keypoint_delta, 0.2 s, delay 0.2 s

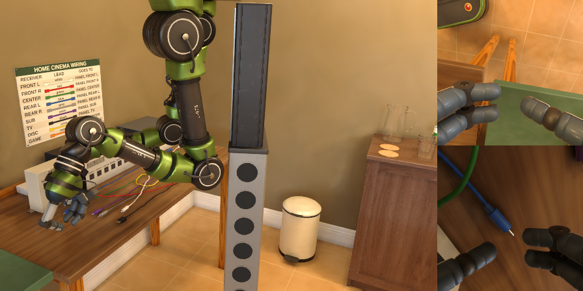R -558 684 1235, -5 99 -14, 76 -5 -65, 23, tips 0 -21 130, 12 19 130, -12 20 131. L -352 483 762, -11 99 7, -36 2 -93, 18, tips 0 18 129, 12 -17 131, -12 -17 131. Base. Camera 726, 1 33 94, 100 -3 0

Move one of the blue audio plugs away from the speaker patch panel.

R498499509513501488517500511t500500500i500500500m500500500 L500500500499500495502500504t500500500i500500500m500500500 B500500500
